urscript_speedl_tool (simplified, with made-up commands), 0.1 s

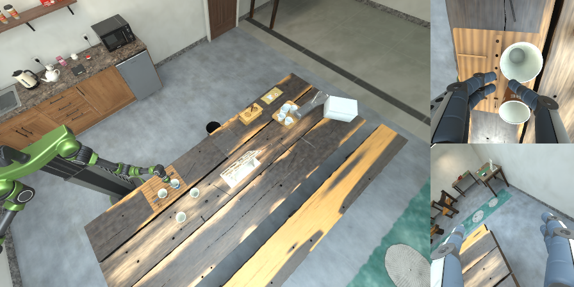R -1447 1026 -399, 36 51 -78, -91 37 -18, 126, tips 0 -75 146, 12 74 147, -12 74 147. L -548 1660 468, -8 99 10, 62 12 -78, 20, tips 0 19 145, 12 -18 146, -12 -18 146. Base. Camera 1850, -6 89 46, 100 6 0

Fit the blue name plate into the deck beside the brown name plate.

right: speedl(in_tool([0.000, 0.000, 0.000, 0.00, 0.00, 0.00]), a=5)
right: rq_move(0)
right: set_thumb([0.000, 0.000, 0.000])
right: set_index([0.000, 0.000, 0.000])
right: set_middle([0.000, 0.000, 0.000])
left: speedl(in_tool([0.000, 0.000, 0.000, 0.00, 0.00, 0.00]), a=5)
left: rq_move(215)
left: set_thumb([0.000, 0.000, 0.000])
left: set_index([0.000, 0.000, 0.000])
left: set_middle([0.000, 0.000, 0.000])
set_base([0.009, -0.212, -0.02])
